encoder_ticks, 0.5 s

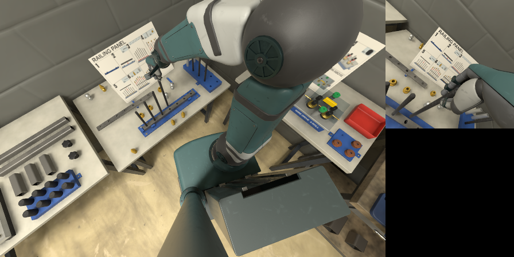R joints -22 1 129 12 0, 473 184 299, 0 0 -100, 93 37 0, 2, tips 15 36 124, 24 54 126, 6 53 125. Torso joints 648. Base. Camera -6 158 814, 35 -10 -93, -28 -96 0
1797,2063,3521,2188,2050,2,15,36,124,24,54,126,6,53,125,648,0,0,2048

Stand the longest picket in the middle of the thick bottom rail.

1810,2052,3547,2173,2049,0,15,45,121,22,47,123,5,48,123,648,0,0,2048
